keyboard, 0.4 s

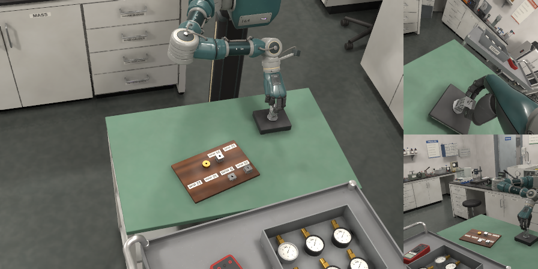R 351 1450 1425, 0 100 0, 26 0 -96, 24, tips 14 27 124, 24 65 125, 6 66 125, -10 43 56, -22 42 51. Base. Camera 2351, 4 75 66, 100 -5 0

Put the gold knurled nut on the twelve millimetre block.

> a27 r38 s25 q6 z20 thumb 1 -9 0 index 0 11 0 middle 0 10 0 ring 0 -3 8 little 0 -1 4
